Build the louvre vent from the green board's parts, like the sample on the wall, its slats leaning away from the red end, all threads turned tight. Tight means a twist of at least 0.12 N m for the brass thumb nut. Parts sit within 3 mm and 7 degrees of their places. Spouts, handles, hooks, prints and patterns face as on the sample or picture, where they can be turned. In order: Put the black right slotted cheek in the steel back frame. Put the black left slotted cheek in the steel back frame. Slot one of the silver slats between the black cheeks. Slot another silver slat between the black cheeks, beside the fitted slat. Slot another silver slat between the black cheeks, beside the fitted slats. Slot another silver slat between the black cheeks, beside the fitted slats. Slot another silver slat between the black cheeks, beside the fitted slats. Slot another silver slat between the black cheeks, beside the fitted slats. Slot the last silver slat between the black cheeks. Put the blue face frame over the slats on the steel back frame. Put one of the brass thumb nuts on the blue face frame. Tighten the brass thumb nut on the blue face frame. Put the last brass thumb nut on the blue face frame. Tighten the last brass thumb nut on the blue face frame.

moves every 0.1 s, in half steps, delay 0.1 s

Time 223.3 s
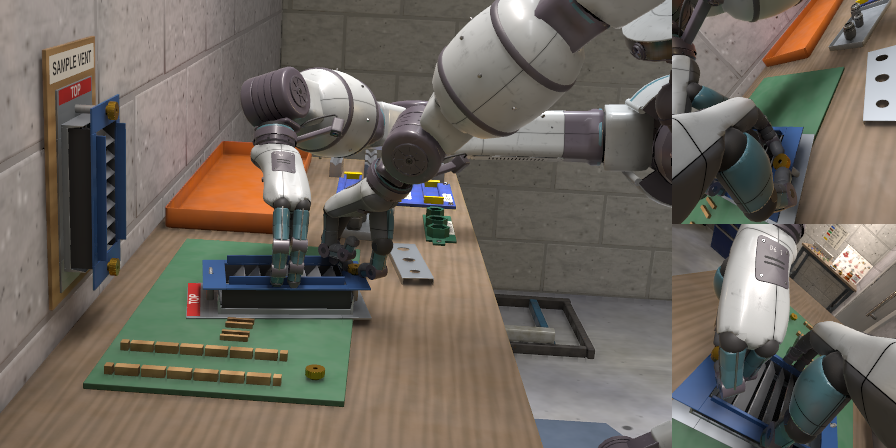C516 R487611595495600498513499401097t521500653i530617654m506618654e542583712 L511616597497600501571503430005t524461632i526423634m508446590e601490526

Lt502484493i503516492m500500496
Li503516493m500500496
Lm500500496
Lm500500496
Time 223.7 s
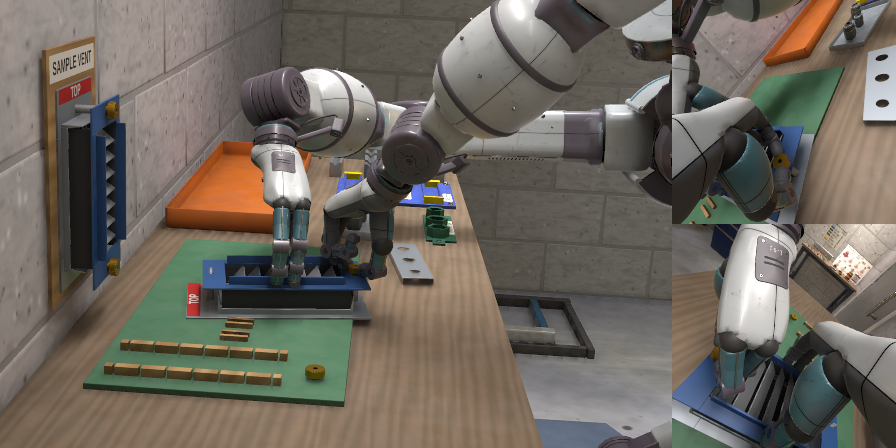C516 R487611595495600499513499401097t521500653i530617654m506618654e542583712 L511616597496600501571504430005t524460632i527424635m509446584e601490526

L497502500500502500500
L497502500500512500500m500500496e498526466
L497500500501522498500
L496500499501528498500
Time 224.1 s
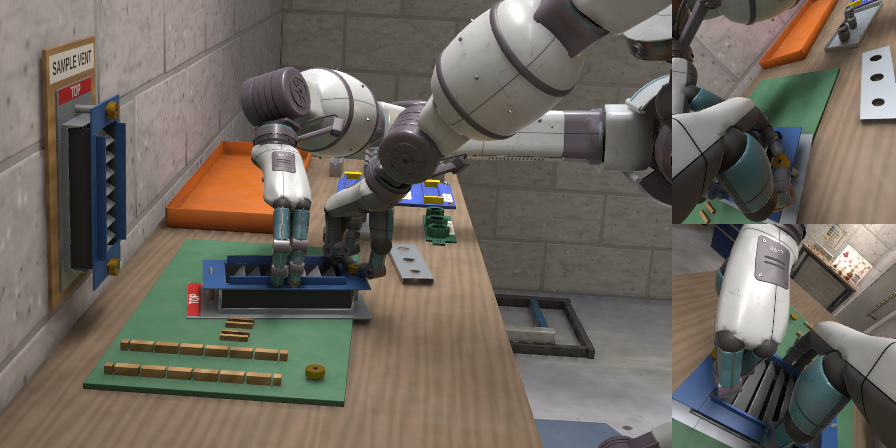C516 R487611595495600499513499401097t521500653i530617654m506618654e542583712 L511616597497600502565503424005t524460632i527424635m509446580e601496520

L496502499500528500500m500498498
L497500500500528500500
L497500500501528498500
L497502500501528498500
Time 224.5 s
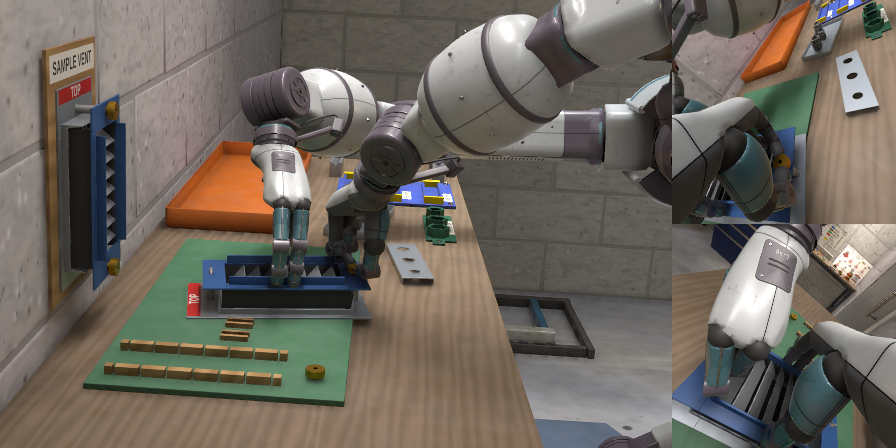C516 R487611595495600499513499401097t521500653i530617654m506618654e542583712 L511616597497600502545503411006t524460632i527424635m509444578e599507510

L497500500501528498500
L497500500500528500500
L497500500500528500500
L497500500501528498500
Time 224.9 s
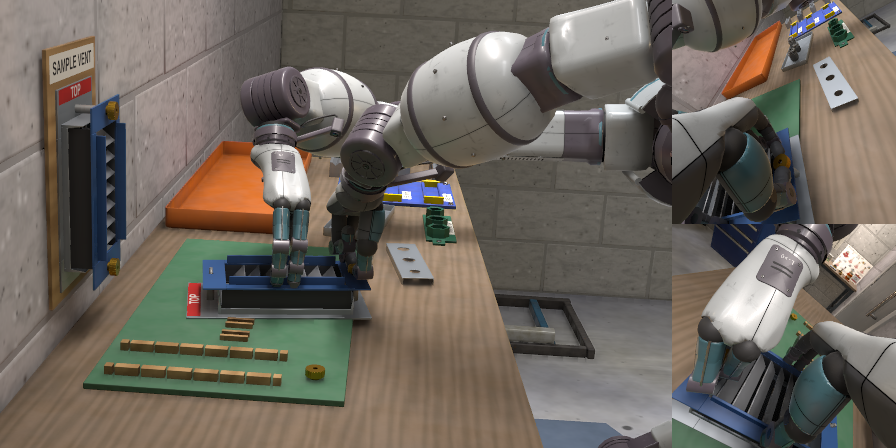C516 R487611595495600499513499401097t522500653i530617654m506618654e542583712 L511616597498600502526503403006t524460632i527424635m509444578e596516505

L497500500501528498500
L497500500501528498500
L497500500500526500500e483528496
L497500500500516500500
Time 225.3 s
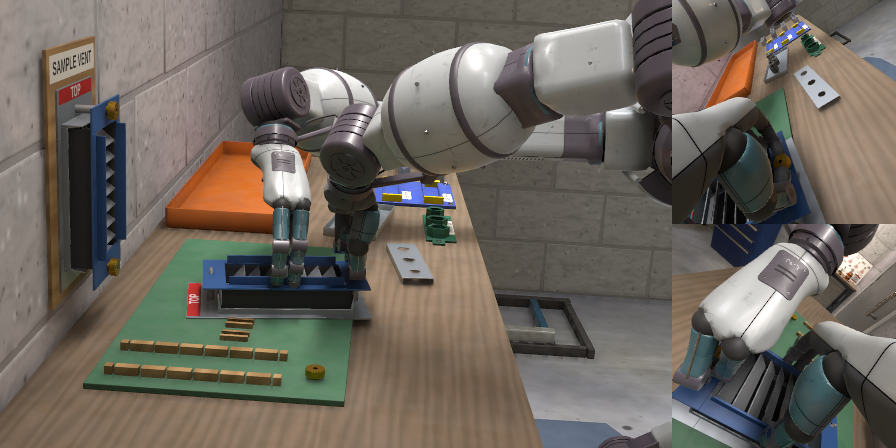C516 R487611595495600499513499401097t522500653i530617654m506618654e542583712 L511616598498600503507503400006t524460632i527424635m509444578e592523503

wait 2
Lt501488495i502513494
Lt501496498i501505498
Lt500501500i501500500
Li500499500
hold
Lt500500499i499499499
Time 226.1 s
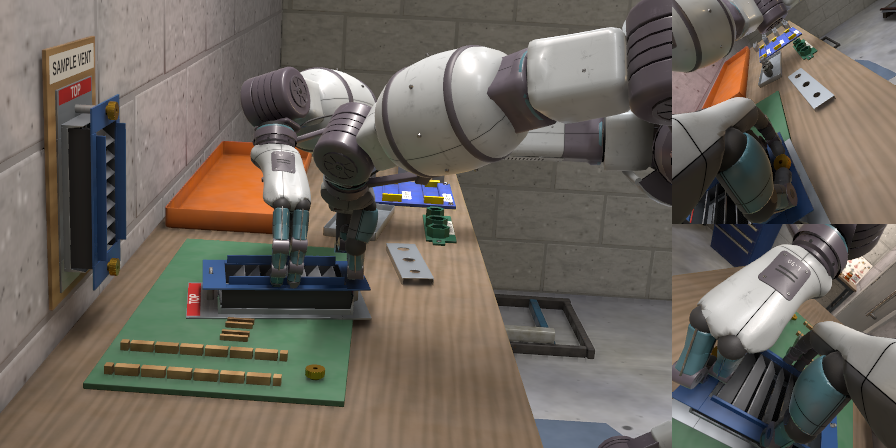C516 R487611595495600499513499401097t522500653i530617654m506618654e542583712 L511616598498600503506503400009t524462633i526421636m509444578e591524503

Lt500503500i500498499
Lt500504500i500497499
Lt500503500
Lt500501500m500501504
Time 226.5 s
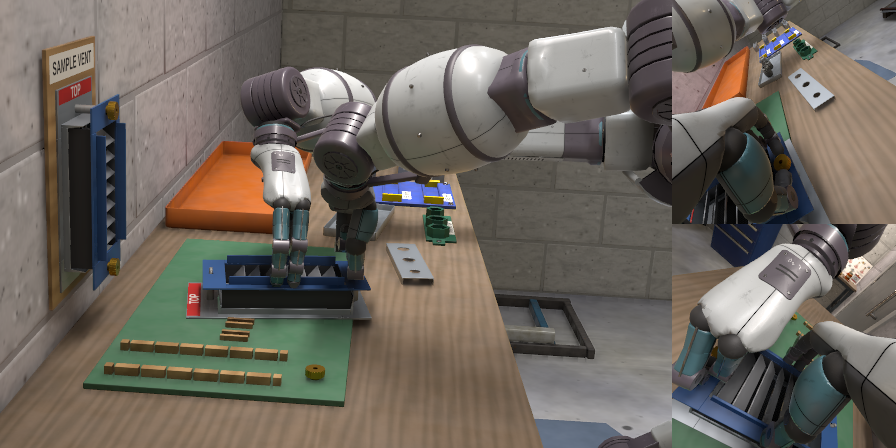C516 R487611595495600499513499401097t522500653i530617654m506618654e542583712 L511616598498600503506503400014t524466633i526419635m509444578e591524503

Lt500499500m500502509
L497500500m500502509
L497498500m500501509
L497498500m500500506
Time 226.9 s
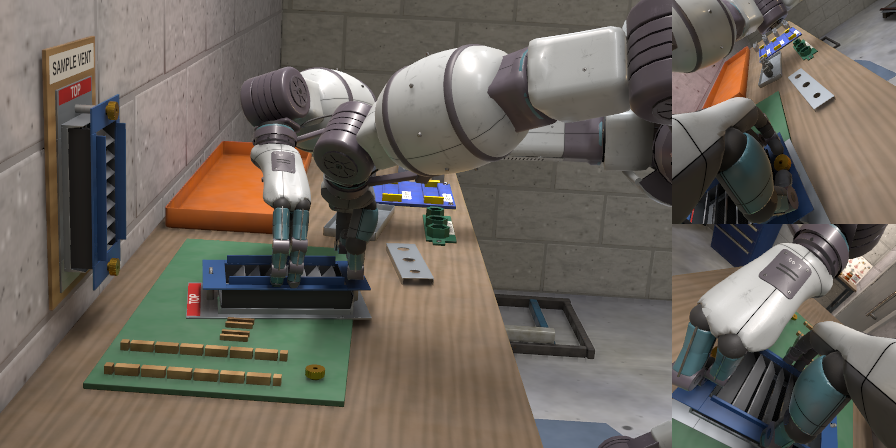C516 R487611595495600499513499401097t522500653i530617654m506618654e542583712 L511615598498600503506503400012t524465633i526418635m509446590e591524503

hold
Lm500499502
hold
hold
L498502499500494500500
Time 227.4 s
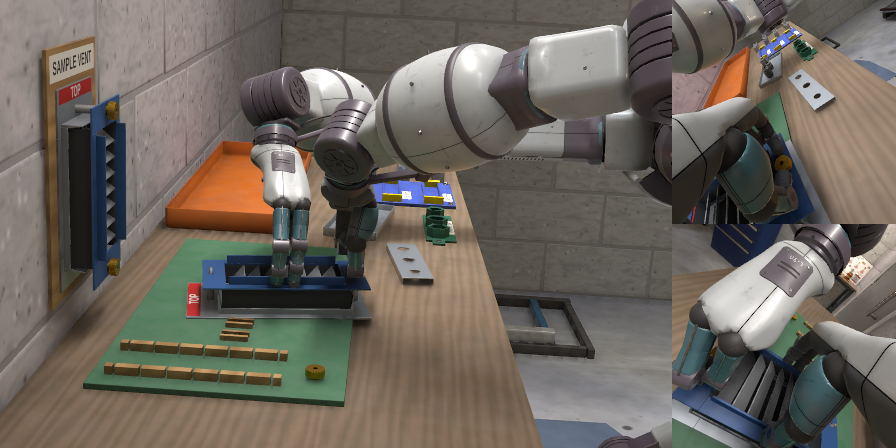C516 R487611595495600498513499401097t521500653i530617654m506618654e542583712 L511615598498600503506503400012t524465633i526418635m509445593e591524503

L498502499500486500500
L498502499501480498500
L497504497501474498500
L497504497500468500500
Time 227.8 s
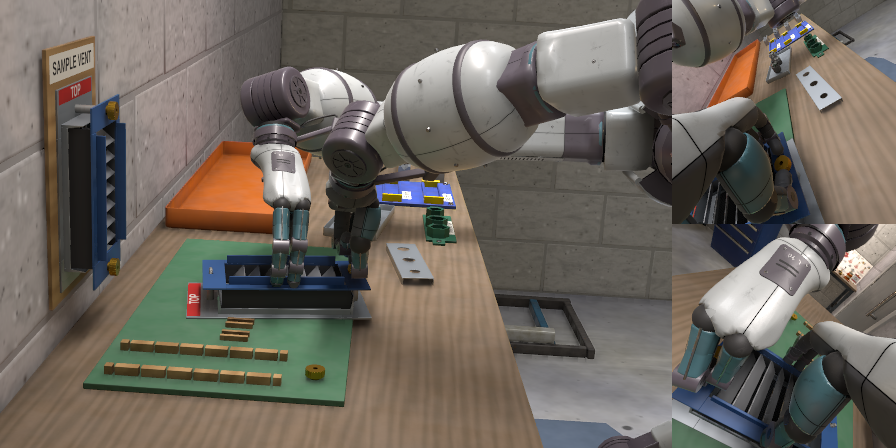C516 R487611595495600499513499401097t521500653i530617654m506618654e542583712 L511615598498600504520504402012t524465633i526418635m509445593e594520503

L498504499497464500500
L500502500498464499500
L497502500500464500500
L497504497500464500500e517440539
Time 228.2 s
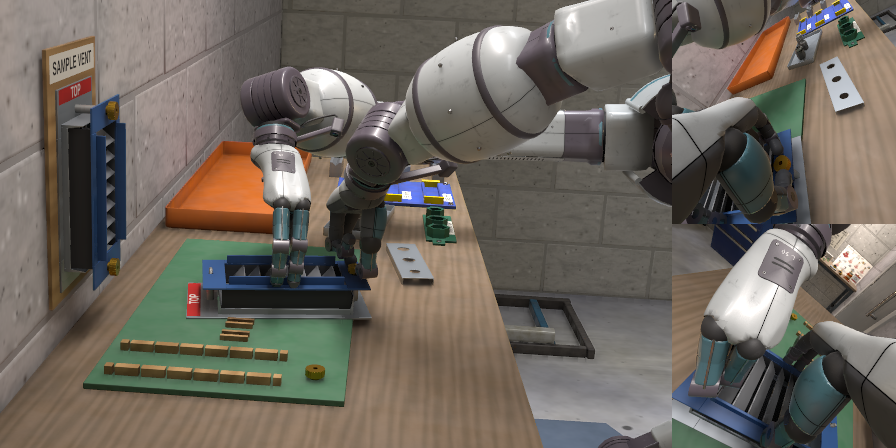C516 R487611595495600499513499401097t521500653i530617654m506618654e542583712 L511615597498600503546503411012t524465633i526418635m509445593e598509509

L498504499499464502500
L498502499497466500500
L498502499498470499500
L497504497500478500500
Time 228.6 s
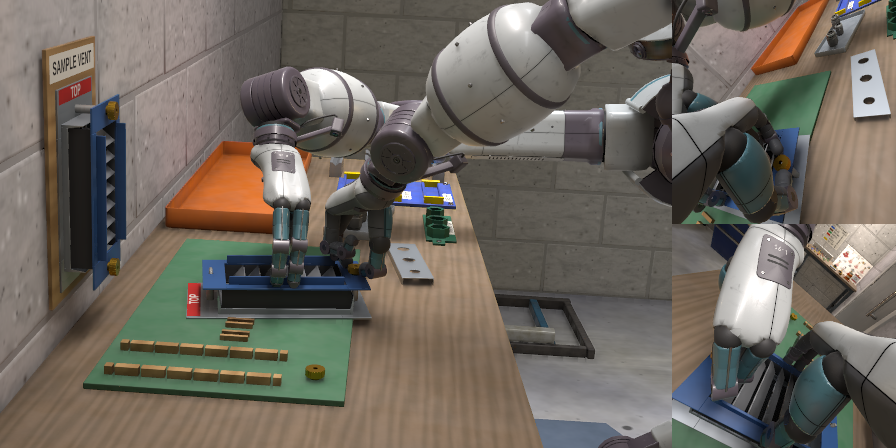C516 R487611595495600498513499401097t521500653i530617654m506618654e542583711 L512615597498600502568503427012t524465633i526418635m509445593e601495521

L497508497500486500500
L497506497499492502500
hold
hold
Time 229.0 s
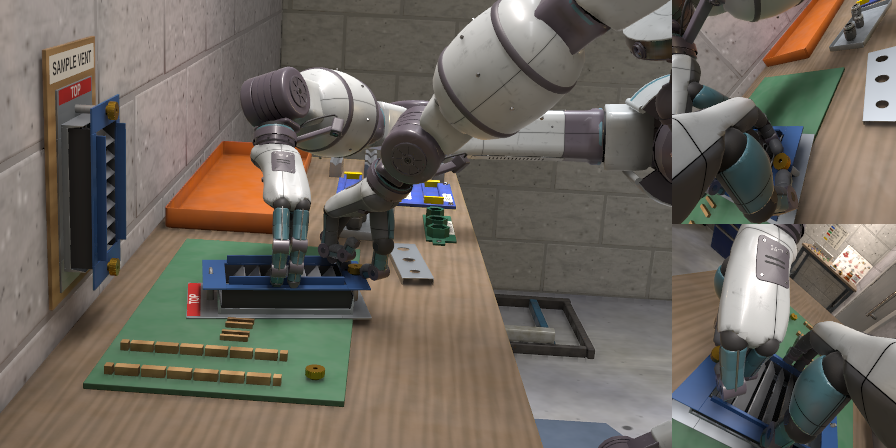C516 R487611595495600499513499401097t521500653i530617654m506618654e542583712 L512616597497600502572504430012t524465633i526418635m509445593e601491526

Lt500499500i500501500
Lt500496501i500504501
hold
Li500502500
Lt500502499
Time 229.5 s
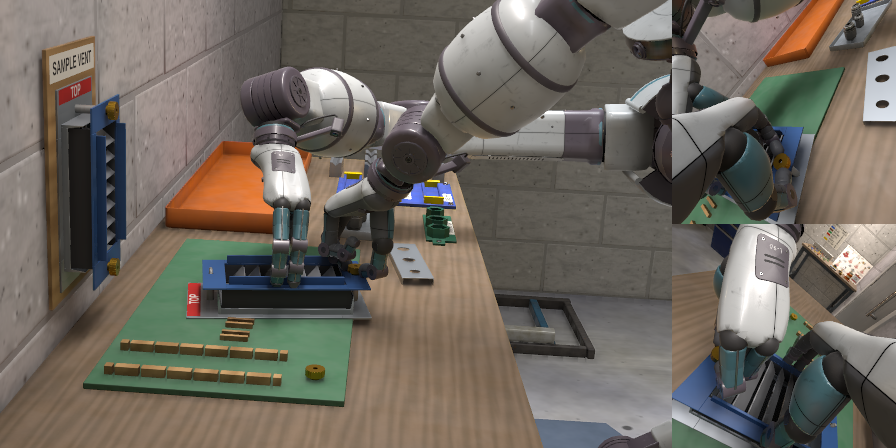C516 R487611595495600498513499401097t521500653i530617654m506618654e542583712 L511616597497600501571503430008t524462633i526421635m509445592e601491526

Lt501496497i501507497m500500498
Lt501489495i502513494m500501496
Lt502484493i503517492
Lm500500496
Lt502484493i503516492m500500496
Lm500500496
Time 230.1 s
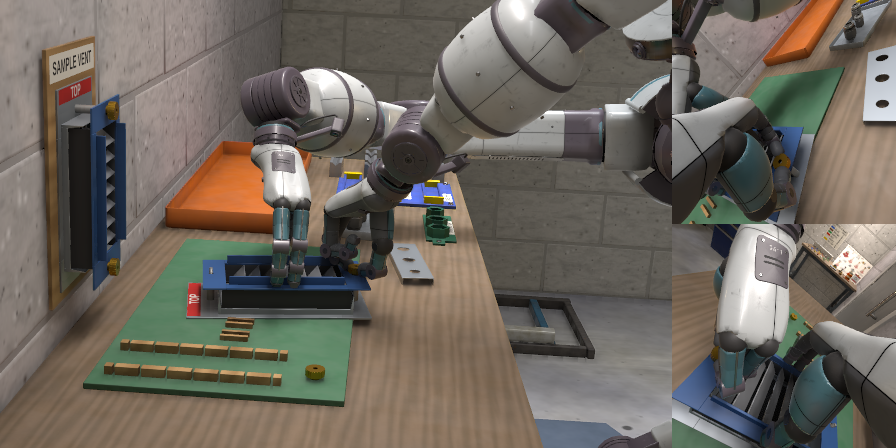C516 R487611595495600499513499401097t522500653i530617654m506618654e542583712 L511616597497600501571503430005t524460632i526423635m509446586e601491526

Lm500500496
Lm500500496
L497502500501502498500
L497502500501512498500m500500496
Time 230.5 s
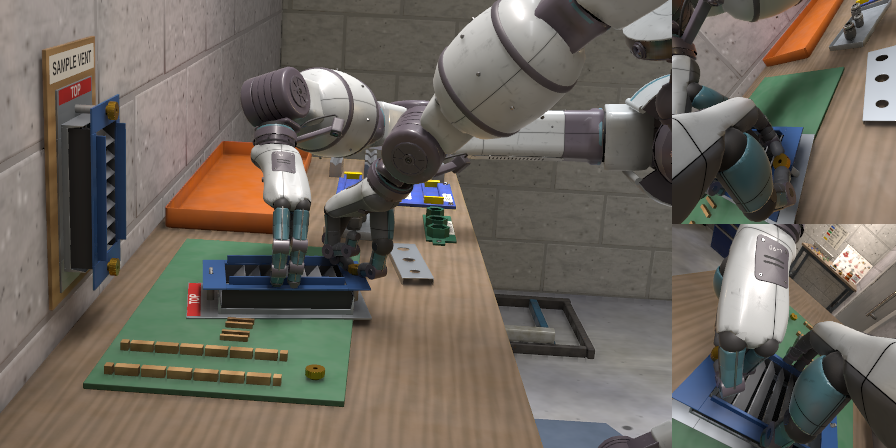C516 R487611595495600498513499401097t521500653i530617654m506618654e542583712 L512616597497600502570503429005t524460632i526423635m509446582e601491525

L497502500500522500500e496548446
L496502502500528500500
L496502502500528500500m500498499
L496502502501528498500
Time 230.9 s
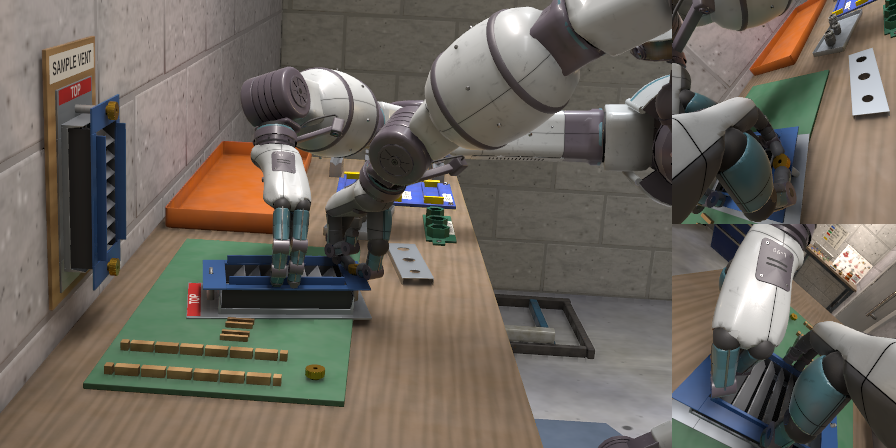C516 R487611595495600498513499401097t521500653i530617654m506618654e542583712 L511616597497600502555503416006t524460632i526423635m509445579e600502514

L497500503501528498500
L497502500501528498500
L497502500500528500500
L497500500500528500500
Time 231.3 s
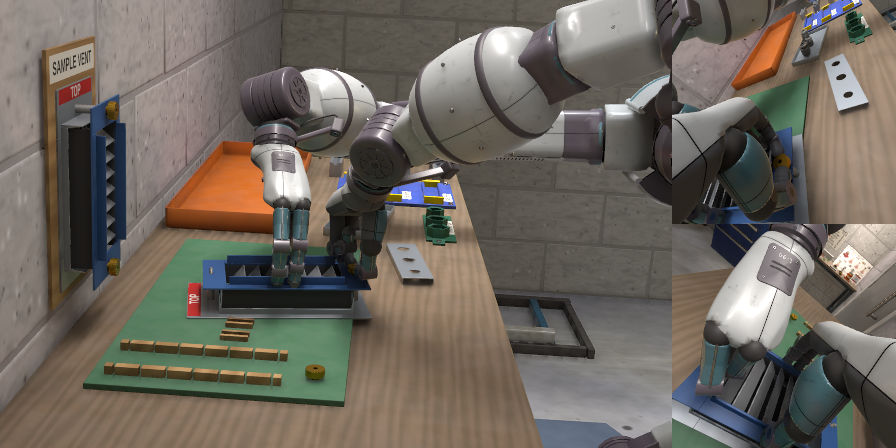C516 R487611595495600499513499401097t522500653i530617654m506618654e542583712 L511616597498600502539503408006t525460632i526423635m509444579e597513506

L497500500501528498500
L497502500501528498500
L499502502500528500500
L499502502500528500500
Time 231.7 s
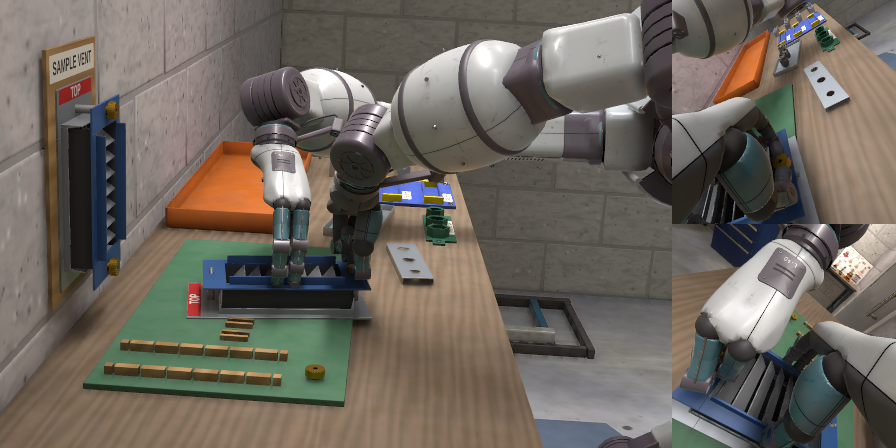C516 R487611595495600499513499401097t522500653i530617654m506618654e542583712 L511616598498600503516503401006t526460632i526423635m509444579e594521503

L497500500501526498500e481532494
L497500500501518498500
hold
hold
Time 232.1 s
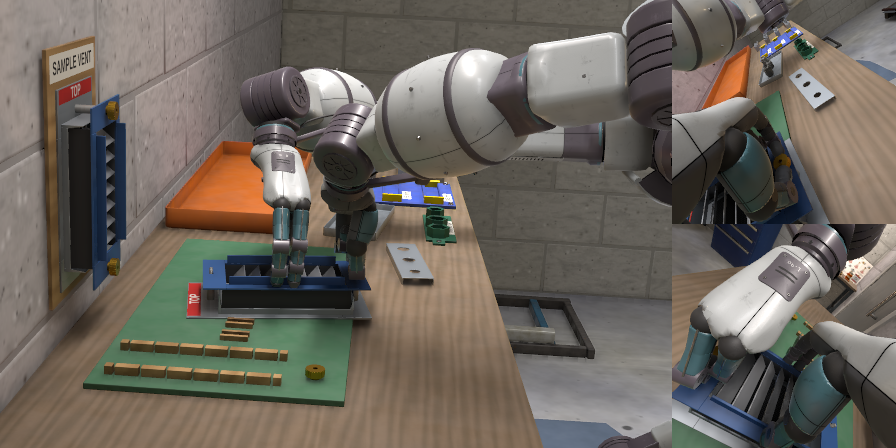C516 R487611595495600499513499401097t522500653i530617654m506618654e542583712 L511616598499600503506503400006t526460632i526423635m509444579e591525503

Lt500488495i502513494
Lt500496498i501505498
Lt500501500i500500501
Li500499500
hold
Lt500500499i500499499
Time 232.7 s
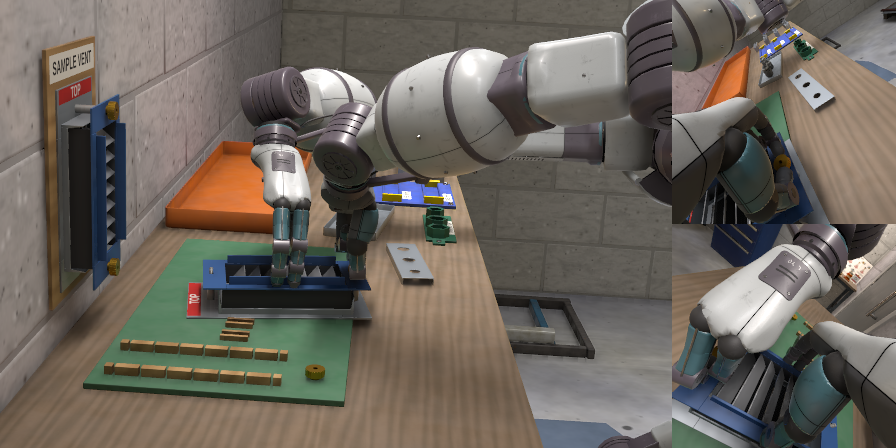C516 R487611595495600499513499401097t522500653i530617654m506618654e542583712 L511616598499600503506503400010t526463632i526421635m509444579e591525503

Lt500502500i500498499
Lt500503500i500498499
hold
Lt500501500i500499500m500501502
Lt499500500m500501507
L497500500i500499501m500500507
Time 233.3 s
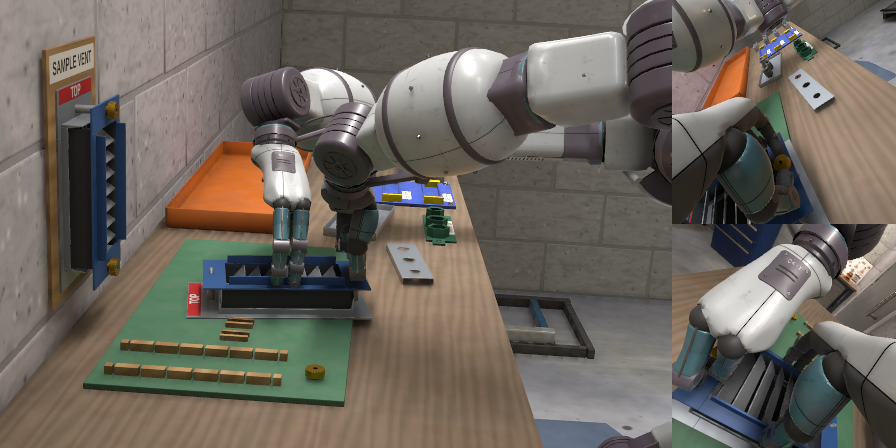C516 R487611595495600499513499401097t522500653i530617654m506618654e542583712 L511616598499600503506503400012t526465633i526419635m509445581e591525503

L497498500t498500501m500500507
Lm500500507
L497502497m500501506
hold
